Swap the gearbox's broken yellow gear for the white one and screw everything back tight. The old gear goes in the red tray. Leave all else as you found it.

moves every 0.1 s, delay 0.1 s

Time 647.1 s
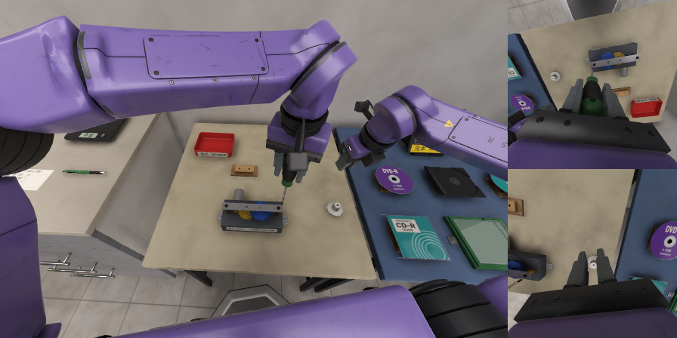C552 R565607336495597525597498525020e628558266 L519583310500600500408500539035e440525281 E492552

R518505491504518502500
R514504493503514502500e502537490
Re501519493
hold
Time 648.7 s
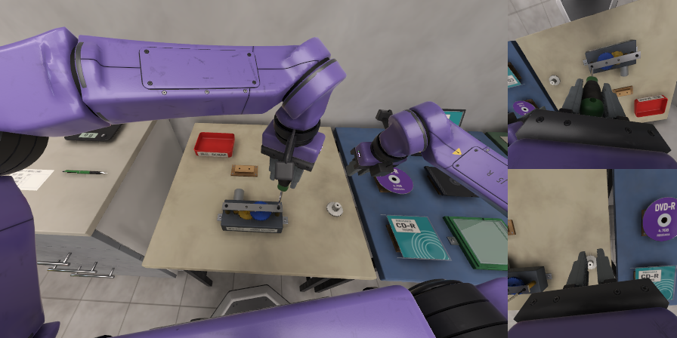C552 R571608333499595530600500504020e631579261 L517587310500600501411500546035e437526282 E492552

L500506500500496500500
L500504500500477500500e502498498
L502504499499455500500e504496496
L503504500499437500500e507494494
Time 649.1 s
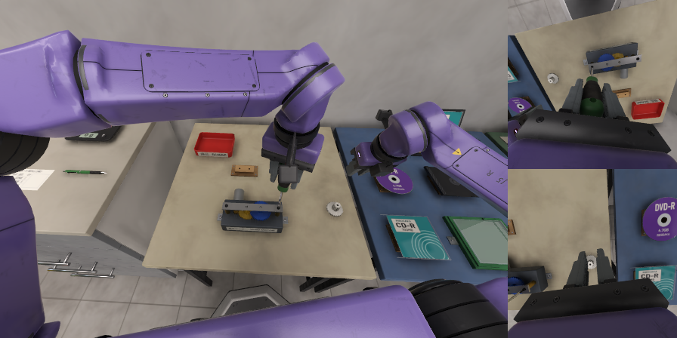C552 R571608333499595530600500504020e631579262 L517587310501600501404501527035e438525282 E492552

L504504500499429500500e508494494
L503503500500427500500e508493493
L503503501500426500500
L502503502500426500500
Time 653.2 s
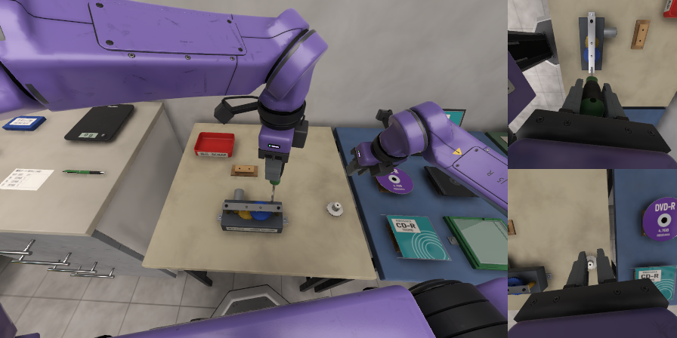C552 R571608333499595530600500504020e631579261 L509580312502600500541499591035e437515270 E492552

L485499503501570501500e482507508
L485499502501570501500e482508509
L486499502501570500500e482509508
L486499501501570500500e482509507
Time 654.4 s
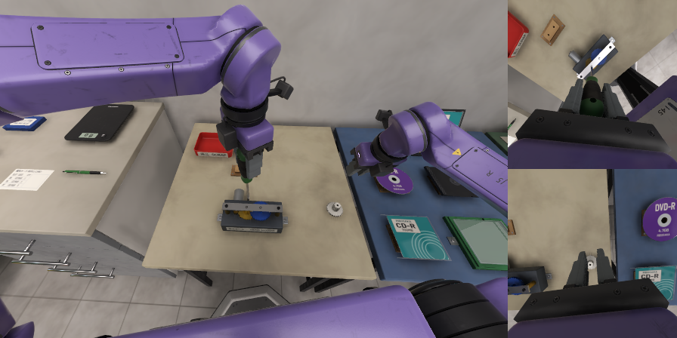C552 R571609333499595530600500504020e631579261 L496580313501600501543500410035e421522275 E492552

L484499498500571500500
L484499498501571500500
L483499498501570501500
L483498498501570501500e485503495
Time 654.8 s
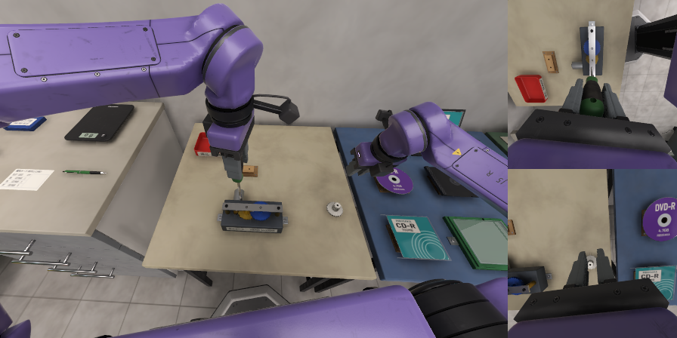C552 R571609333499595530600500504020e631579261 L491580312501600500457501410035e414525275 E492552

L482499498501570501500e485503494
L482499498500571501500
L481499499500571501500
L482500500500569501500
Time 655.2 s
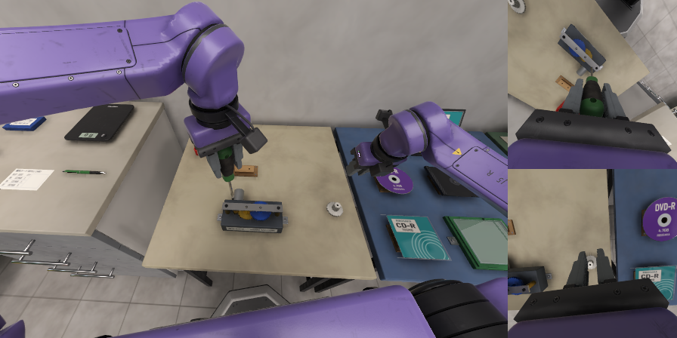C552 R571608333499595530600500504020e631579262 L485579312501600501405501467035e409526273 E492552

L484506500500558500500
L488512500500545500500
L493512500501527500500
hold
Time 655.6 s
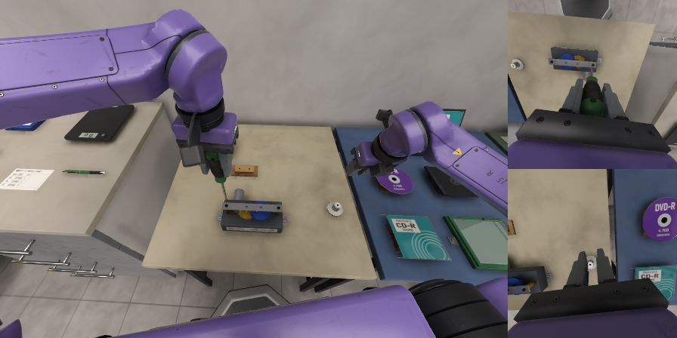C552 R571608333499595530600500504020e631579262 L481581312501600500402501520035e406528273 E492552

hold
hold
L500500500500501500500
hold
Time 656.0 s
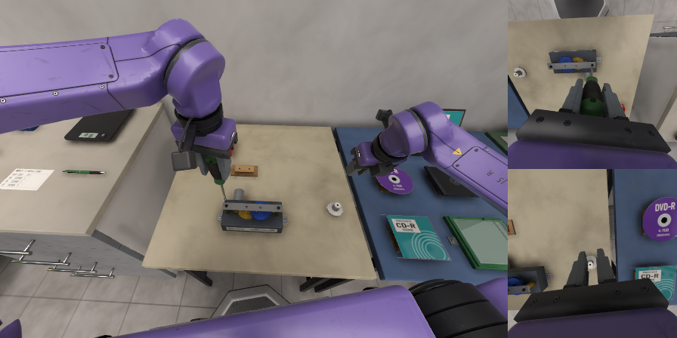C552 R571608333499595530600500504020e631579262 L480583312501600501404501527035e405529273 E492552

hold
hold
L500502499500502500500
L500504499500504500500
L499506499500505500500
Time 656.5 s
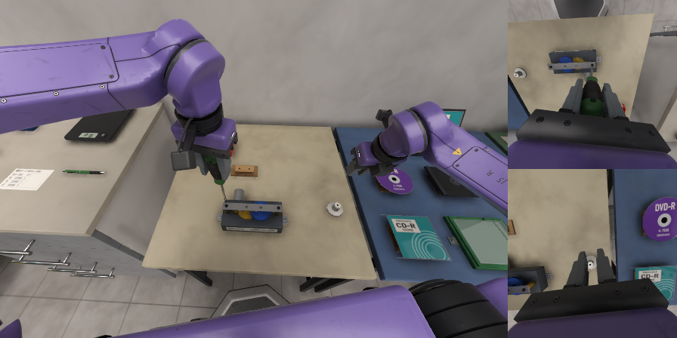C552 R571608333499595530600500504020e631579262 L480583312501600501404501528035e405529273 E492552

L499506499500505501500
L499507500501504501500
L500507500
L500507500
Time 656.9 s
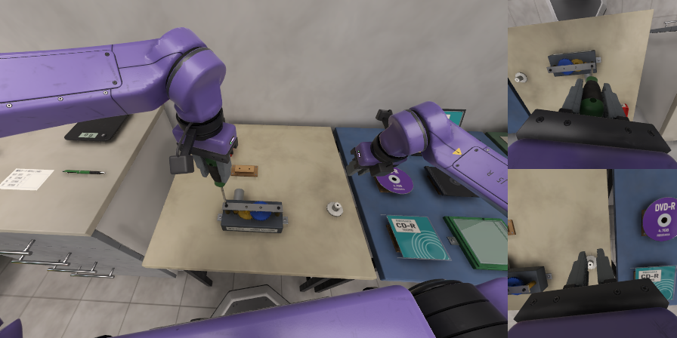C552 R571608333499595530600500504020e631579261 L480585311500600501406500533035e405530274 E492552

L500507500
L500506500
L500506500500496499500
L501504499500477500500
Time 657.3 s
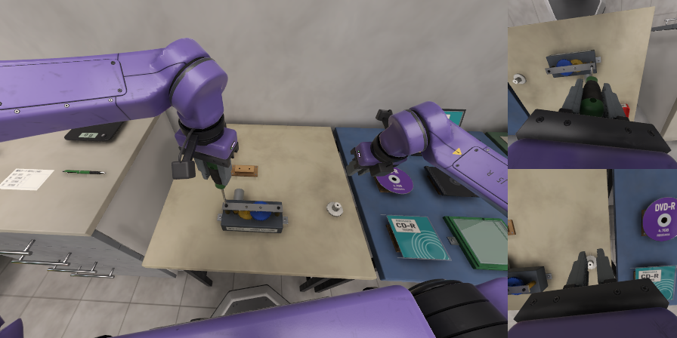C552 R571608333499595530600500504020e631579262 L480587312500600502406500534035e404530274 E492552

L502503499500455500500
L503503499499437500500
L503502500499429499500
L503502501500427499500
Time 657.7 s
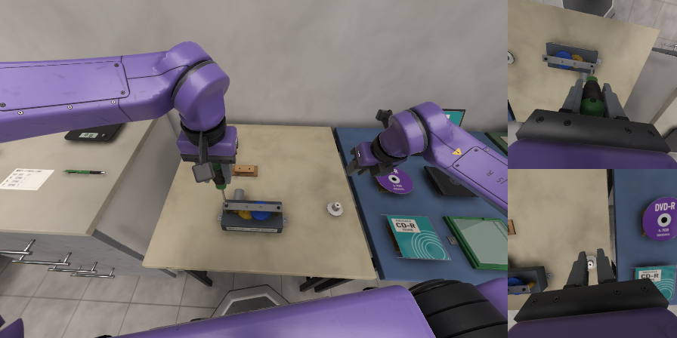C552 R571608333499595530600500504020e631579262 L480588312500600502400500496035e405530275 E492552

L503502501500426499500
L503502502500426500500e506495499
L503502503500426500500
L502502503500426500500
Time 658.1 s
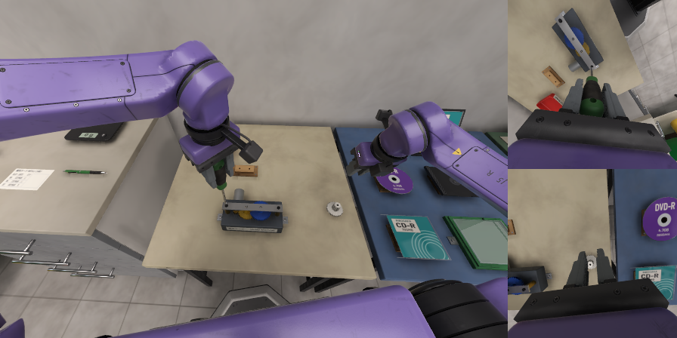C552 R571608333499595530600500504020e631579262 L482588312499600501443500418035e407528275 E492552

L501502503500426499500
L500502503500425499500
L499502504500425499500
L499502504500426500500
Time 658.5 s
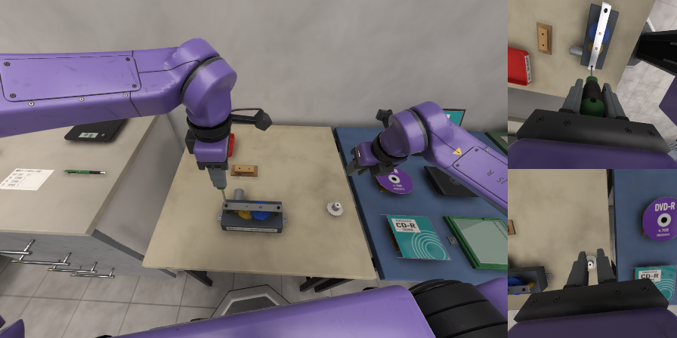C552 R571608333499595530600500504020e631579262 L482587313499600500511500401035e408528274 E492552

L499502503500426500500
L498502502500426500500e502494496
L497502502500426500500
L497502501500426500500
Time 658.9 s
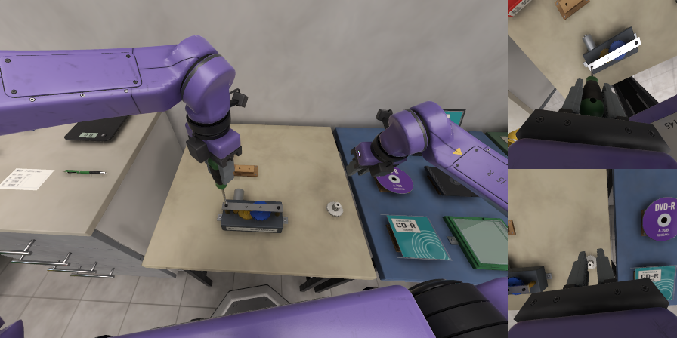C552 R571608333499595530600500504020e631579262 L482587314499600499581500441035e409527274 E492552

L496502501500426500500
L497502500500426500500
L496502500499425500500
L497502499500425500500
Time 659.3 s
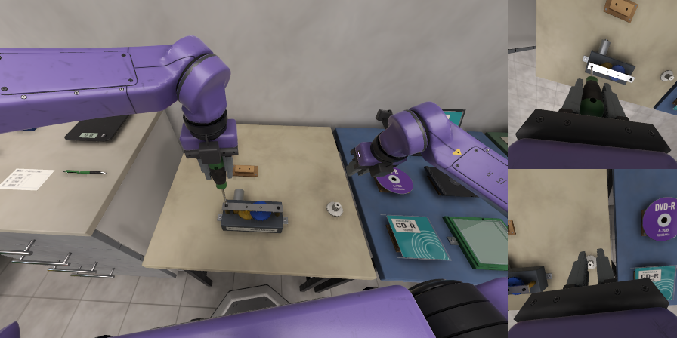C552 R571609333499595530600500504020e631579262 L480588314500600499598500519035e409525272 E492552

L497502498500425500500
L497502497500426500500
L498502497500426500500e502491490
L498502497499426500500
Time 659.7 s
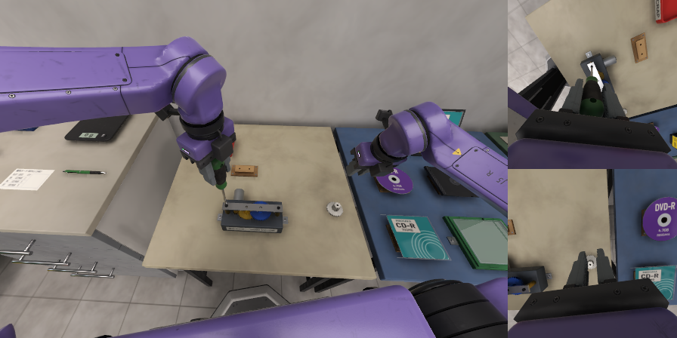C552 R571609333499595530600500504020e631579262 L480588314501600500552499586035e408523270 E492552

L499502497499426500500
L500501496499426500500
L500501496499430500500
L500501497499449500500
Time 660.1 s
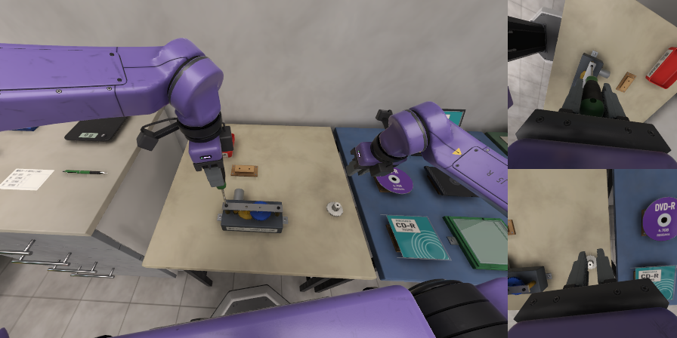C552 R571608333499595530600500504020e631579262 L479588313502600501472500596035e409520266 E492552

L500501498499471500500
hold
hold
hold
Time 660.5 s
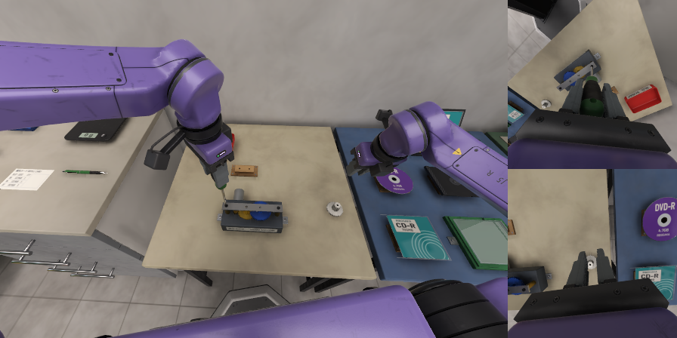C552 R571608333499595530600500504020e631579262 L479587312501600502433500574035e410518265 E492552

hold
L500495500
L499488501500502501500
L491481503501512501500
R498500499500502501500 L481479506504525501500
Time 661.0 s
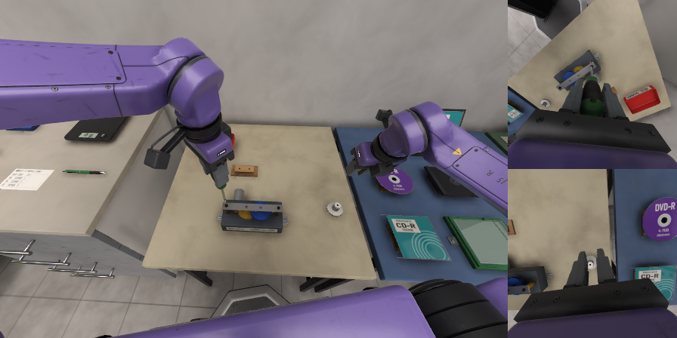C552 R571608333499595530600500504020e631579261 L479586312501600501433500574035e411518264 E492552

R486501494498513504500 L469485508505540501500
R471503488495527507500e496458515 L460493510507549502500
R454505482492542511500e490441525 L455499511507555504500
R442506478490552513500e480434536 L454501511508557505500
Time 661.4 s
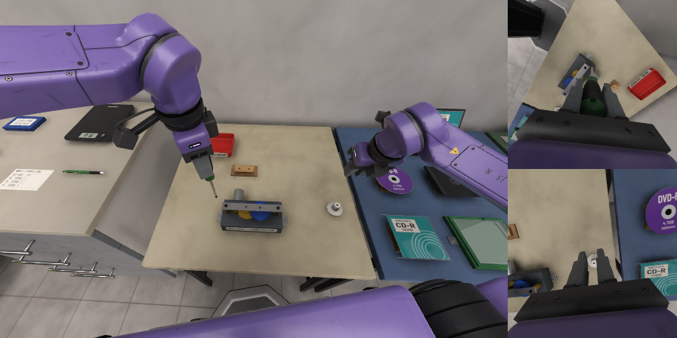C552 R568609331499596529600503492020e631574263 L471581315501600506464495593035e404519261 E492552

R435507475489558513500e472438544 L454502511508557507500
R434508474489561512500e464446548 L455502511509557508500
R434508473489563511500 L455502511509557509500
R433508473490563509500 L456502511508557510500
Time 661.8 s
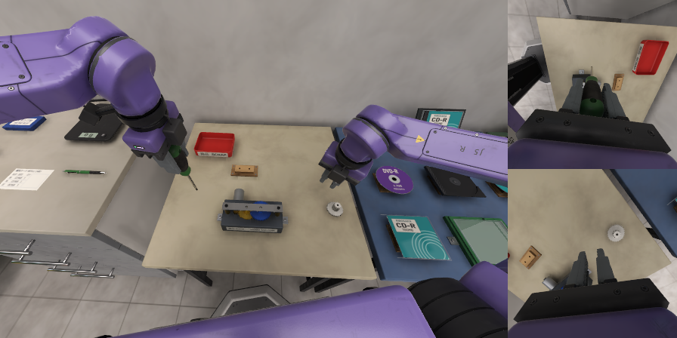C552 R549611324500598518576511436020e623553276 L457582318501599514527486595035e393524255 E492552

R433507473490563507500 L456503511508557512500
R435508474490561505500 L456503511508557513500
R447513478491551504500 L456503510508556514500
R460517483493538503500 L458503509508555514500
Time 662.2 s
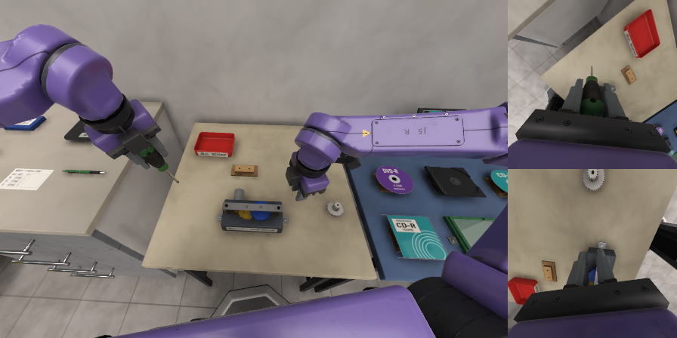C552 R526614315501600505507505400020e603542295 L440583322502597524584486552035e382532246 E492552

R477515490496523502500 L464502508507548514500
L471502507506539512500e484519487
L482501504504525508500e489514493
Le493510497
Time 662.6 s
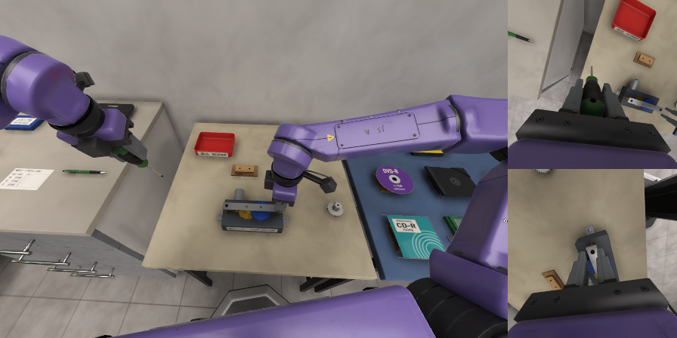C552 R518618311501600500481500402020e598543299 L430583325502595530600496506035e378537242 E492552

hold
hold
hold
hold
